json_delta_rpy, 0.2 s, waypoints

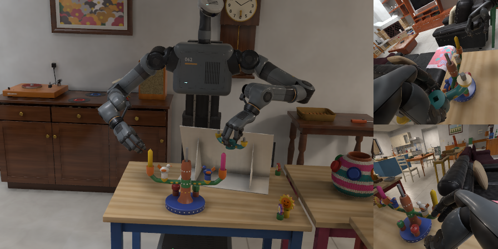R 463 -228 214, -10 72 -69, 99 15 1, 39, tips 17 19 124, 26 75 125, 6 75 125, -13 40 67. L 498 143 269, -13 -12 -98, -72 69 1, 31, tips 17 -24 123, 26 -72 125, 6 -70 124, -14 -43 56. Base. Camera 1977 69 754, -96 -7 -28, -8 100 3

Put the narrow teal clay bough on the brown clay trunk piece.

{"right": {"position": {"x": -0.3, "y": -0.3, "z": -0.1}, "thumb": {"thumb_x": 0.1, "thumb_y": 0.4, "thumb_z": 0.0}, "index": {"index_x": -0.1, "index_y": 0.0, "index_z": 0.0}, "middle": {"middle_x": 0.0, "middle_y": -1.8, "middle_z": -0.1}, "ring": {"ring_x": 0.2, "ring_y": -0.1, "ring_z": 0.7}}, "left": {"position": {"x": 11.3, "y": -52.4, "z": 25.9}, "rotation": {"roll": -0.5, "pitch": 0.0, "yaw": 14.2}, "grip": 0.17, "thumb": {"thumb_x": 4.9, "thumb_y": -33.0, "thumb_z": -12.1}, "index": {"index_x": -1.9, "index_y": 19.1, "index_z": -5.1}, "middle": {"middle_x": 0.0, "middle_y": 15.8, "middle_z": -6.1}, "ring": {"ring_x": 0.3, "ring_y": 0.9, "ring_z": 0.8}}, "base": {"forward": 0.8, "left": 0.0, "turn_left": 0.0}}
